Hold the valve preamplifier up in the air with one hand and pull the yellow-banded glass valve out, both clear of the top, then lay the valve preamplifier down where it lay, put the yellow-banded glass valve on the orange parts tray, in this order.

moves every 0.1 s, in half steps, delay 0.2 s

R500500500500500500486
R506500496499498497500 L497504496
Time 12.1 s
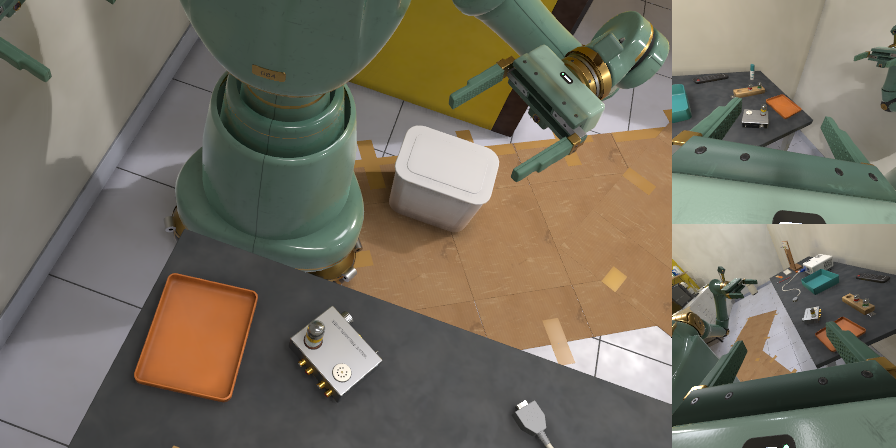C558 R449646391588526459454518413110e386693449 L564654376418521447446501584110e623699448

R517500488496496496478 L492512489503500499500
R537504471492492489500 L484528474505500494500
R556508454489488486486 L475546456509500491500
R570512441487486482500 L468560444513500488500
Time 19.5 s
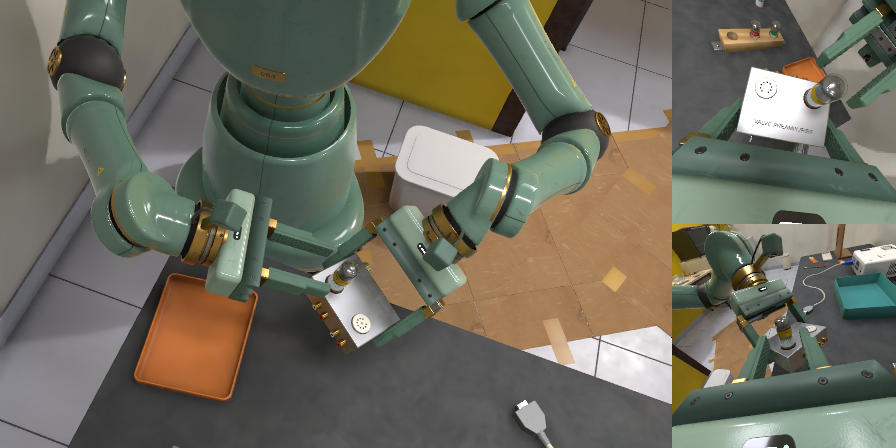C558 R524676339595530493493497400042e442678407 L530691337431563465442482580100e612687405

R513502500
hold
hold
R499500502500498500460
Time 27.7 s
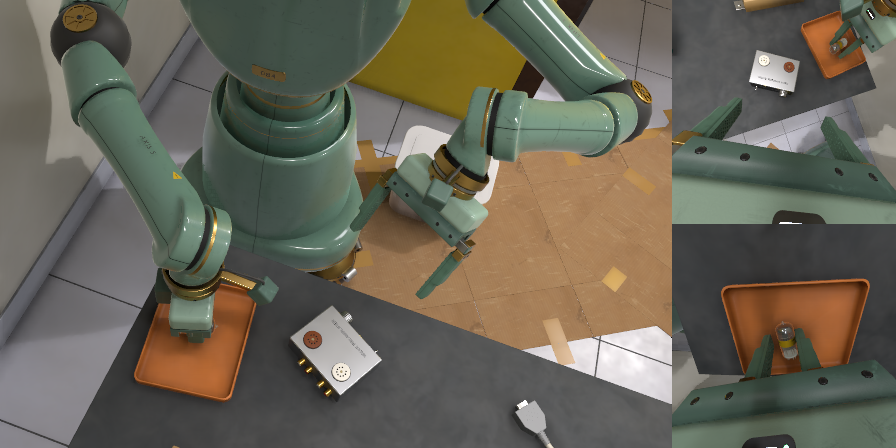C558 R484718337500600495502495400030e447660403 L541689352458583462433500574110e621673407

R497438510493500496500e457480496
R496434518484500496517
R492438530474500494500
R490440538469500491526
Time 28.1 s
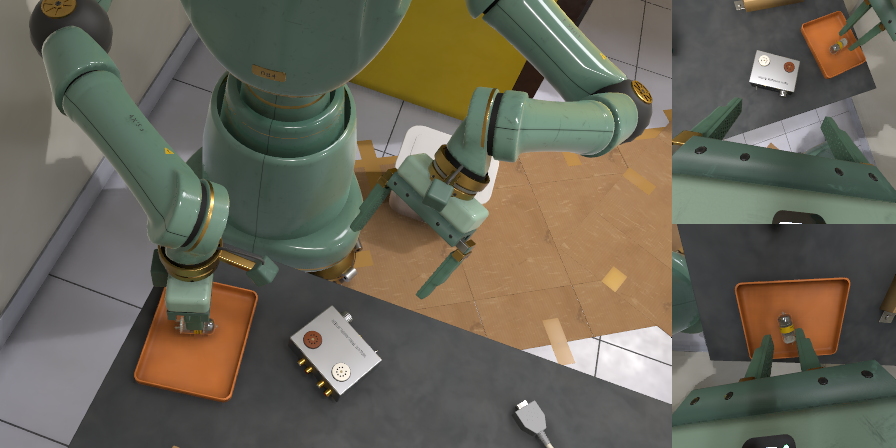C558 R484708338501600491502490400030e442656402 L541689352458583462433500574110e621673407

R490438542465500489500
R492444538469500491526
R495458529477500493500
R496474518487500496500
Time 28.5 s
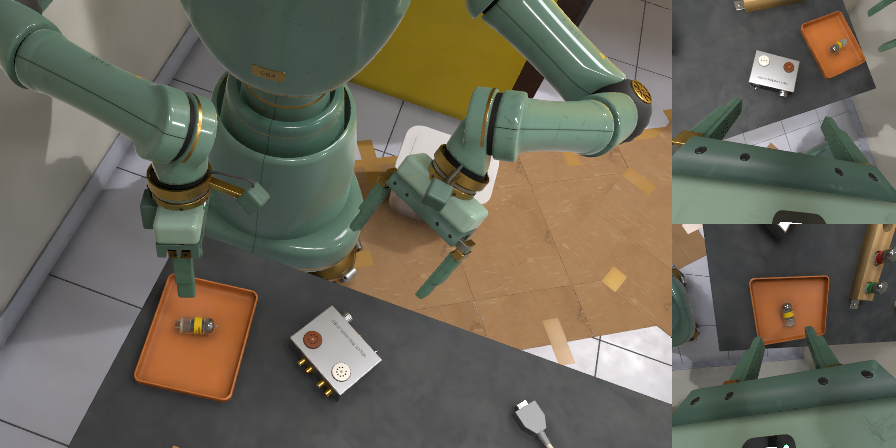C558 R481693347508593465500465406065e418654406 L541689352458583462433500574110e621673407

R498488508494500499500
hold
hold
hold
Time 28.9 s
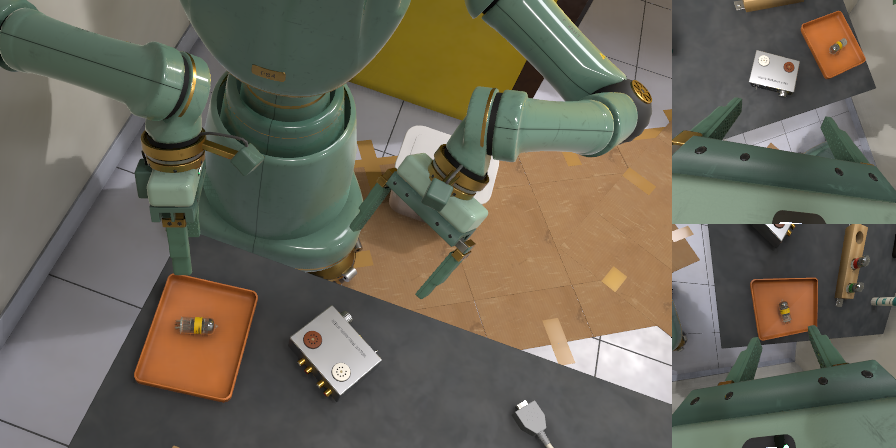C558 R481690349509591459499458409065e414654408 L541689352458583462433500574110e621673407

hold
hold
hold
hold
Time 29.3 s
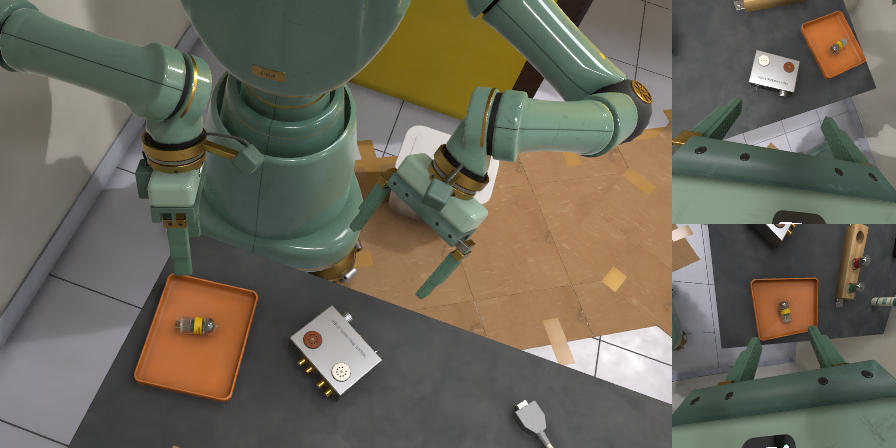C558 R481690349509591459499459409065e414654408 L541689352458583462433500574110e621673407

hold
hold
hold
hold
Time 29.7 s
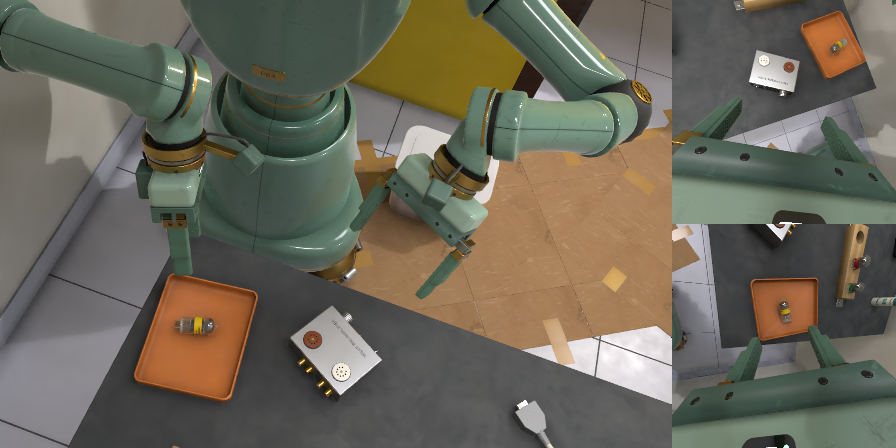C558 R481690349509591459499459409065e414654408 L541689352458583462433500574110e621673407

done
